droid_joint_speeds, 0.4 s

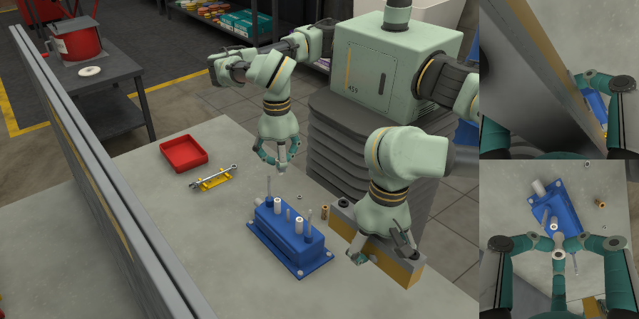R joints 90 6 -71 95 -137 132 99, 449 54 207, 1 6 -100, -53 85 5, 13, tips 0 -15 131, 12 7 131, -12 6 132. L joints 105 62 -96 107 -120 114 7, 465 352 185, 3 0 -100, 100 0 3, 27, tips 0 21 133, 19 -11 132, -19 -11 133. Torso joints 323. Base. Camera 893 621 777, -40 -69 -60, -83 55 -7

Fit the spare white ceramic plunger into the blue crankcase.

[-0.04, -0.24, -0.19, -0.36, 0.00, -0.16, 0.01, 1.00, 0.000, 0.000, 0.000, 0.000, 0.000, 0.000, 0.000, 0.000, 0.000, -0.01, 0.00, 0.00, 0.01, 0.00, -0.01, 0.02, 0.92, 0.000, 0.000, 0.000, -0.002, 0.000, 0.002, -0.002, -0.002, 0.000, 0.005, 0.000, 0.000, 0.000]
